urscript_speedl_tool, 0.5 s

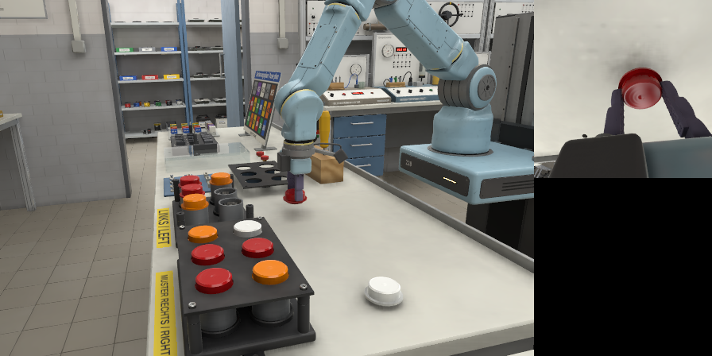R 61 282 831, -1 100 1, -24 -1 97, 43. Base. Camera 335, -1 28 96, 100 3 0

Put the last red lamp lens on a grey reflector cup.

speedl(in_tool([0.214, 0.027, -0.079, 0.00, 0.00, 0.00]), a=5)
rq_move(129)
set_base([0.000, 0.000, 0.000])
